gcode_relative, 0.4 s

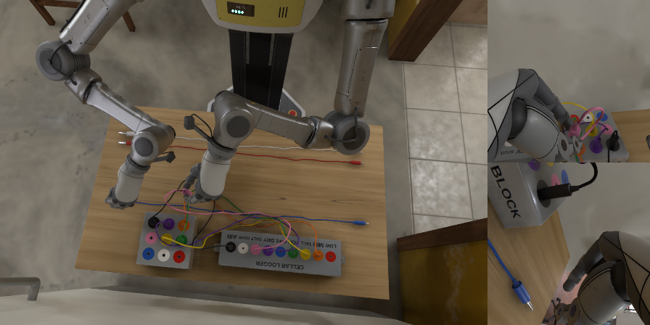R 572 -370 85, 2 -68 -74, 100 3 0, 9, tips 16 33 134, 17 68 135, 7 47 80, -11 43 71. L 572 -135 237, 10 -55 -83, -98 -18 0, 2, tips 17 -38 133, 17 -64 135, 7 -48 68, -11 -47 60. Base. Camera 748 27 1045, -31 -4 -95, -10 99 -1

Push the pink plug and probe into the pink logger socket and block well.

T1 G91 G1 X0.0 Y0.0 Z0.0 A0.0 B0.0 C0.0 S8.9
T2 G91 G1 X44.3 Y-76.7 Z2.9 A0.0 B0.0 C0.0 S0.0
